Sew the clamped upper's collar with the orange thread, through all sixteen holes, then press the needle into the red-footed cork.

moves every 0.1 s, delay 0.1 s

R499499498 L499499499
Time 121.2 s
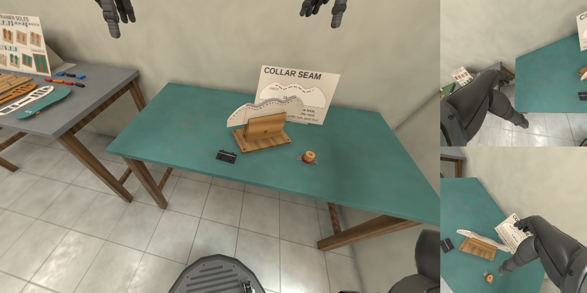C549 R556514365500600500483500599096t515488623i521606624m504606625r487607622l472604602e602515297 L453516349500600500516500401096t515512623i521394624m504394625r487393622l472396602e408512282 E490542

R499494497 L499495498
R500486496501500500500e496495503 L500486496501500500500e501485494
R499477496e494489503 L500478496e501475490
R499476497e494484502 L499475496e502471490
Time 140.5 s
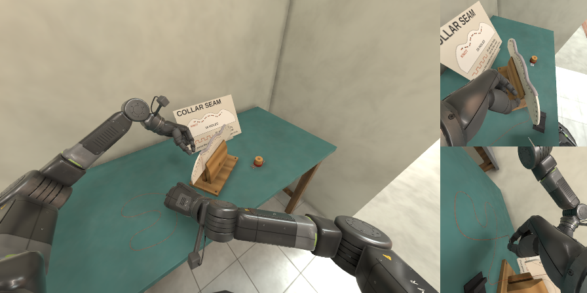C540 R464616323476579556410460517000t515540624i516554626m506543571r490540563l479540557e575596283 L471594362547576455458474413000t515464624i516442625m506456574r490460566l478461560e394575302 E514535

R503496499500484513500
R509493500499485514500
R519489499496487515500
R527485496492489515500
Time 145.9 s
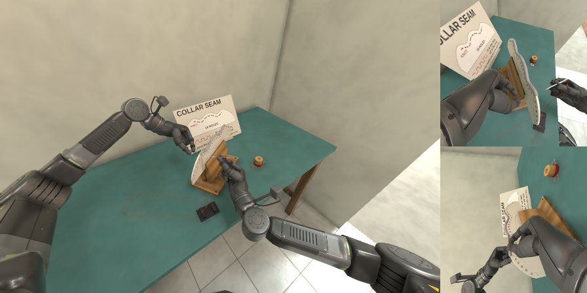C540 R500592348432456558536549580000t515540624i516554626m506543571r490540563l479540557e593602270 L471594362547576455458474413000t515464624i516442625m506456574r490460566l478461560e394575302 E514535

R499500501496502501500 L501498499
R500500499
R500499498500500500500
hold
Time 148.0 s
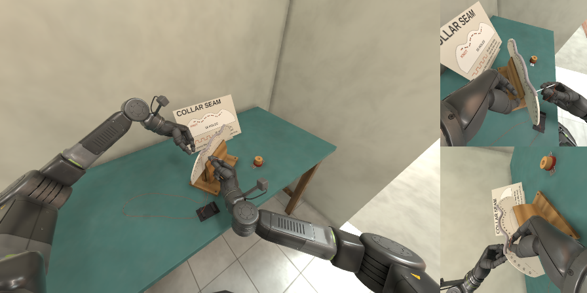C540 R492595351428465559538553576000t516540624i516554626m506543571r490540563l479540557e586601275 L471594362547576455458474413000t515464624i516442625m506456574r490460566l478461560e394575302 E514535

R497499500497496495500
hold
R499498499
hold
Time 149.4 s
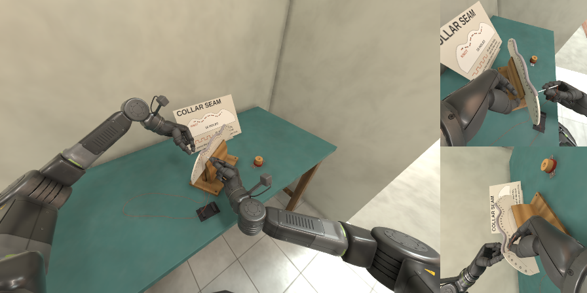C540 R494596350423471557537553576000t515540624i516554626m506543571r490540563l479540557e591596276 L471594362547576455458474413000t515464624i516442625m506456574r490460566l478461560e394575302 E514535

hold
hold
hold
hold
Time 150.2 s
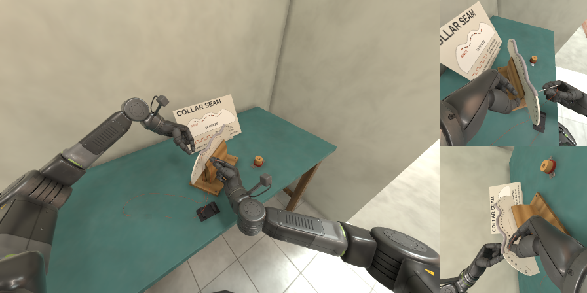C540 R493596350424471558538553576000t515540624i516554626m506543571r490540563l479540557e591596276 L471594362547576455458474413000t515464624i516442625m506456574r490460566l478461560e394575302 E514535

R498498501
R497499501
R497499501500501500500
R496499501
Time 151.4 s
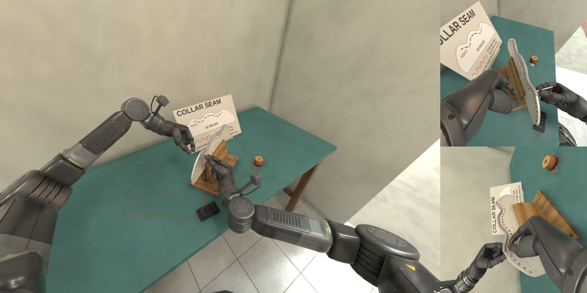C540 R489595352426471561541552575000t515540624i516554626m506543571r490540563l479540557e585598278 L471594362547576455458474413000t515464624i516442625m506456574r490460566l478461560e394575302 E514535

hold
L502499497507499498500
L503498496514499497500
L502498494518499496500
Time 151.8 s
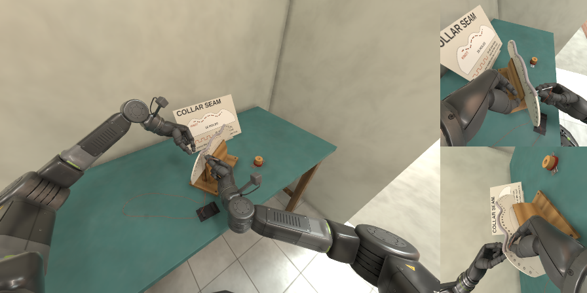C540 R489595352426471561541553575000t515540624i516554626m506543571r490540563l479540557e584598278 L472594361548578460458480411000t515464624i516442625m506456574r490460566l478461560e393575301 E514535

L503497494519499495500
L503499494518498495500
L504498494518498495500
L504499494518498495500
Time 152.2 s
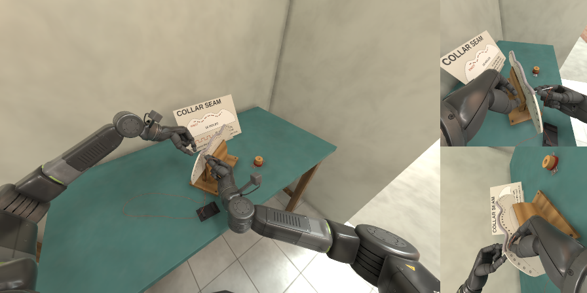C540 R489595352426471561541552575000t515540624i516554626m506543571r490540563l479540557e585598278 L473594361554582481460505409000t515464624i516442625m506456574r490460566l478461560e386576293 E514535

L504499494518499495500
L503499494518499495500
L503499494518498496500
L504499494518498496500
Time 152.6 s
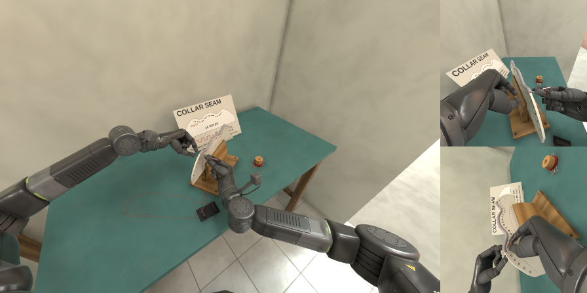C540 R489595352426471561541552575000t515540624i516554626m506543571r490540563l479540557e585598278 L474594360559581503463531412000t515464624i516442625m506456574r490460566l478461560e381576285 E514535

L504500494519499495500
L504500495519499495500
L504500494518499495500
R499499500 L505499494518499495500
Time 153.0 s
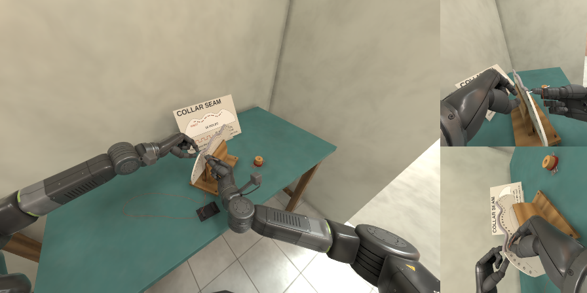C540 R489595353426471561541552575000t515540624i516554626m506543571r490540563l479540557e585598278 L476594359564573524467554423000t515464624i516442625m506456574r490460566l478461560e378576279 E514535

R497499501 L505500494518499495500
R496498501 L504501495518498495500
R496499501 L504501496518498495500
R497499501 L503500496516498496500
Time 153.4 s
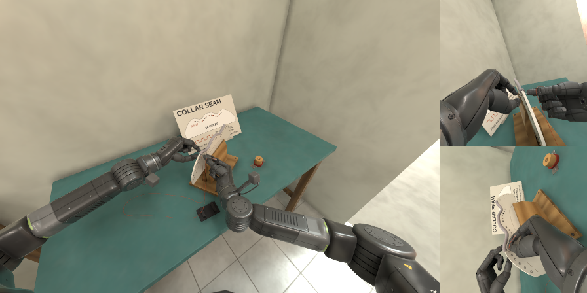C540 R488595353426471561541553575000t515540624i516554626m506543571r490540563l479540557e584598279 L477594358568561542473573438000t515464624i516442625m506456574r490460566l478461560e380589272 E514535

R497499501 L503500496514498497500
L502500497510499498500
R499499500 L502500498506500499500
L501499499503500499500
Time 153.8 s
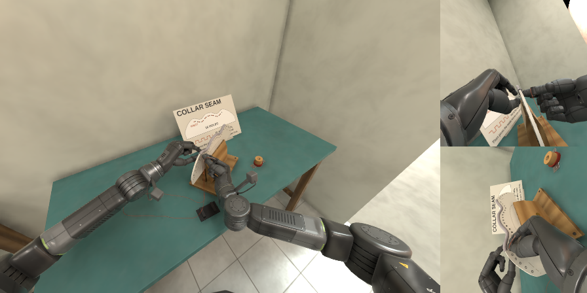C540 R487595354426471561541552575000t515540624i516554626m506543571r490540563l479540557e582598280 L478594357569550553477584451000t515464624i516442625m506456574r490460566l478461560e385601266 E514535

hold
hold
hold
L502500500
R499498500 L502501500t500498500i500503500
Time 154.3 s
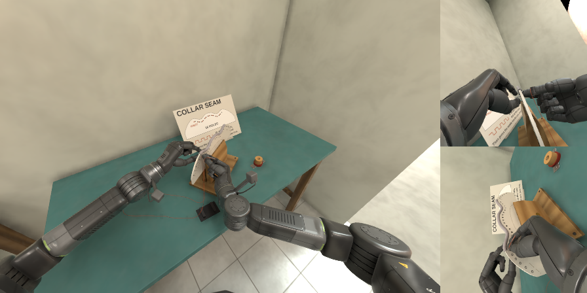C540 R487595354426471561541552575000t516540624i516554626m506543571r490540563l479540557e582598280 L478594357569548553477585452000t515464624i516442625m506456574r490460566l478461560e386602265 E514535

Lt500496500i501505500
hold
Lt500496501i501505500
R499499500 Lt500496500i500503500
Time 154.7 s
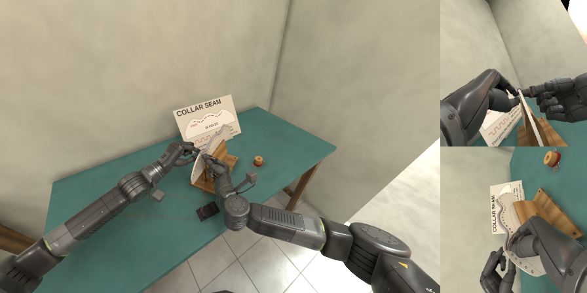C540 R486595354426471561541553575000t516540624i516554626m506543571r490540563l479540557e582598280 L478594357569548553477585452000t515461624i517446626m506456574r490460566l478461560e386602265 E514535

Lt500499499i500503499
Lt500498498i500503498m500500498r500500498l501499498
Lm500500497r500500497
Ll500500498
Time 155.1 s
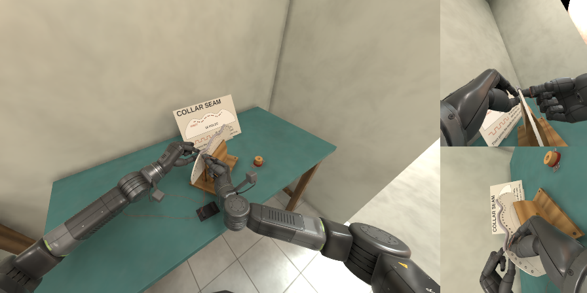C540 R486596354426471561541552575000t516540624i516554626m506543571r490540563l479540557e582598280 L478594357569548553477585452000t515461624i516447625m506456573r490460565l479461559e386602265 E514535

Lm500500498l500500498
Rt499503499i500496499
Rt499500500i500499500m500500501r500500501l500500501
Rt499496500i500503500m500500502r500500502l500500502
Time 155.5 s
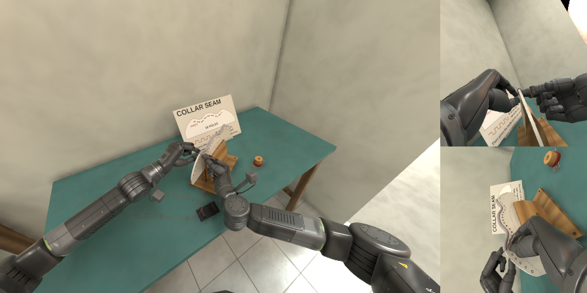C540 R486596354426471561541552575000t516540624i516555626m506543571r490540563l479540557e581598280 L478594357569548553477585452000t515461624i516447625m506456571r490460563l479460557e386602265 E514535

Rt499495500i500503499
Rt499494500i500503499m500500502r500500502
Rl500499501 L501499499
R501499498t499494501 L500499500498500502500
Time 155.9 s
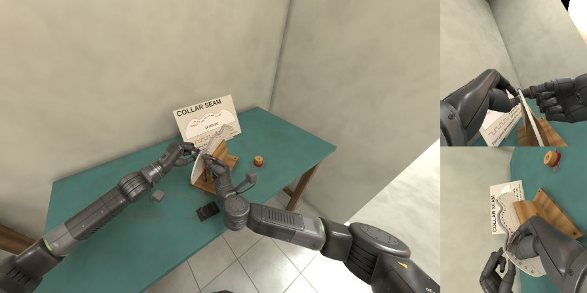C540 R486596354426471561541553575000t516539623i516557625m506543574r490540566l479540559e581598280 L478594357569548553477585452000t515461624i516447625m506456571r490460563l479460557e386602265 E514535

R504499496t498494501 L499498501495500503500
R507501493t498495501 L497497503492500506500
R509503492t500499500e509500496 L496497503488500508500
R509505492t501502500 L495497504486500509500
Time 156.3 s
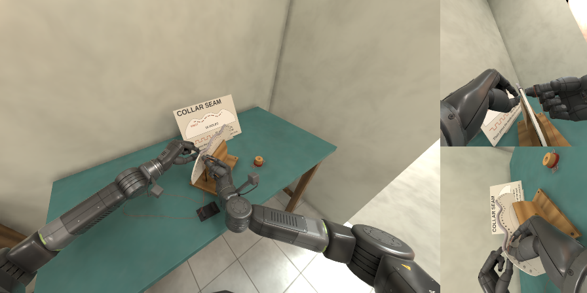C540 R488596352426471561541553575003t514533624i516558625m506543574r490540566l479539560e583598279 L477594358567556549473580446000t515461624i516447625m506456571r490460563l479460557e384598268 E514535

R508505493 L495498504484500510500
R505504493t500502500 L496498504484499510500
R504503495 L496498504485499510500
R503502497 L496498504485499510500
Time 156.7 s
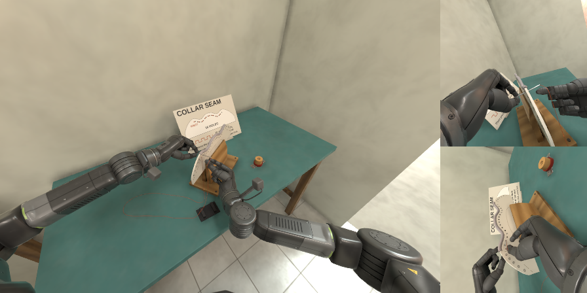C540 R490598350426471561541553575001t515535624i516558625m506543574r490540566l479539560e586599277 L475594359558573535464562430000t515461624i516447625m506456571r490460563l479460557e378583276 E514535

L496498504485499510500
L497498504485499510500e506488518
L498499504485499510500
L498499504485499510500
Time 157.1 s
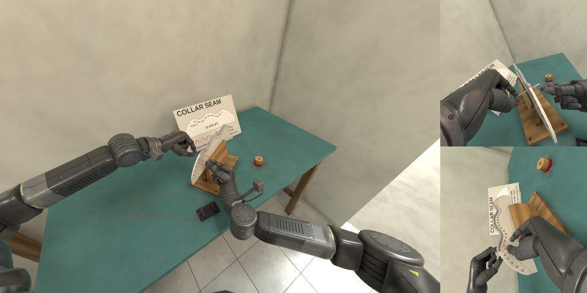C540 R491599350426471561541553575000t515535624i516558625m506543574r490540566l479539560e586600276 L473595361547586519458541419000t515461624i516447625m506456571r490460563l479460557e379575283 E514535

L498499503484499509500
L498499503485499509500
L498500504485498510500
L498500503487498509500
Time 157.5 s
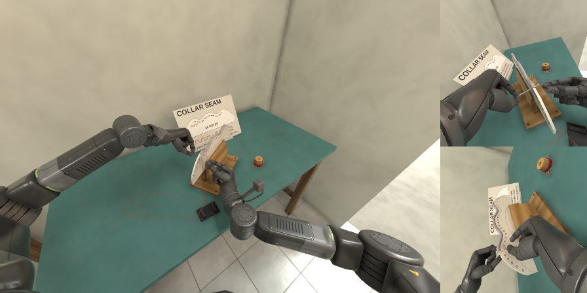C540 R491599350426471561541553575000t515535624i516558625m506543574r490540566l479539560e586600276 L471596362535594500456517412000t515461624i516447625m506456571r490460563l479460557e384575291 E514535

L499499502490499507500
L499499500494500504500t500499500i500501500
Lt501500500i500499500
L500499499t500501500
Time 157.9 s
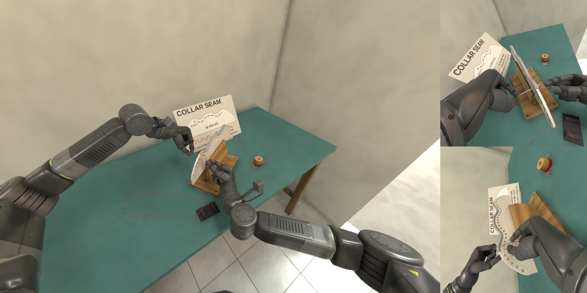C540 R491599350426471561541553575000t515535624i516558625m506543574r490540566l479539560e586600276 L470596362528595489456502410000t515461624i516446625m506456571r490460563l479460557e389575297 E514535

Lt500502500i500498500
hold
Li500498500
L506498496502500503500t500501500i500498500m500500502r500500501l500500501
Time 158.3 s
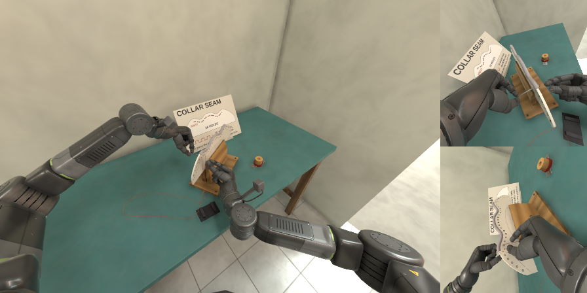C540 R491599350426471561541553575000t515535624i516558625m506543574r490540566l479539560e586600276 L470596362527595489456502410000t515463624i516445625m506456571r490460563l479460557e390575297 E514535

L515496492504499508500t500501500i500497500r500500502l500500502
L520494490506499512500i499498500m500500502
L520494490506499512500t500501500m500500502r500500502
L515495492505500509500l500500501
